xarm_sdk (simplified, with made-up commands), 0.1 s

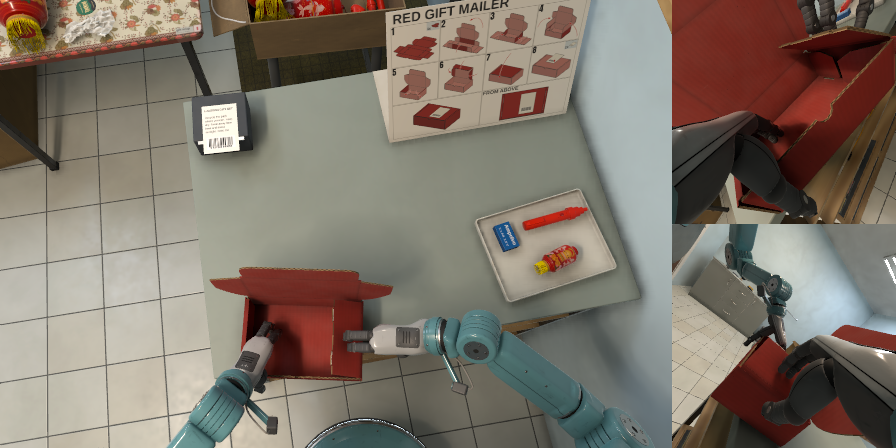R 387 -40 893, 11 42 -90, 22 87 44, 48, tips 16 14 124, 21 76 125, 4 79 125. L 401 154 818, -3 -9 -100, -91 40 -1, 96, tips 16 8 123, 22 -106 124, 4 -106 125. Base. Camera 302 35 1952, 30 -6 -95, -18 -98 0
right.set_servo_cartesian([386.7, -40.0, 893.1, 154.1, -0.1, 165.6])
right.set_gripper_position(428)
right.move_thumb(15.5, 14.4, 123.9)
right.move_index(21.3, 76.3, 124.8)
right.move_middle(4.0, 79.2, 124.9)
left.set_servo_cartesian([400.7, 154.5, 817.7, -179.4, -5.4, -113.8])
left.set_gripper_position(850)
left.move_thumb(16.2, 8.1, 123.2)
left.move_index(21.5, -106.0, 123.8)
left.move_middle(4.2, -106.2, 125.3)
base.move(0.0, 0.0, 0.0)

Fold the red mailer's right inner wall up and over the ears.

right.set_servo_cartesian([395.4, -23.0, 869.4, 163.4, 0.1, 165.6])
right.set_gripper_position(446)
right.move_thumb(15.6, 14.4, 123.9)
right.move_index(21.1, 79.1, 125.2)
right.move_middle(3.9, 79.9, 125.1)
left.set_servo_cartesian([395.1, 157.0, 806.7, -182.7, -6.0, -113.3])
left.set_gripper_position(746)
left.move_thumb(15.6, 7.7, 122.6)
left.move_index(21.5, -106.5, 124.3)
left.move_middle(3.4, -92.1, 127.3)
base.move(0.1, 0.0, 0.0)
